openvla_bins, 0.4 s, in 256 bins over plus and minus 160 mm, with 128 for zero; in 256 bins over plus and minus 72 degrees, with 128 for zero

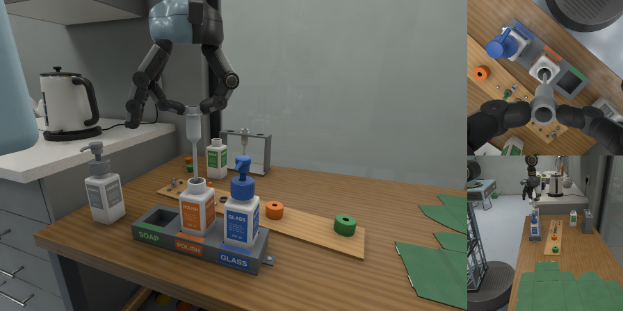R -74 -77 410, 0 95 32, -97 8 -24, 24, tips 0 -26 158, 30 95 176, 0 22 160, -30 97 176. Base. Camera 339, 0 -95 -32

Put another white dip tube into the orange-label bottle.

128 167 141 128 128 128 16 128 128 128 128 128 128 128 128 128 128 128 128 128 128 128
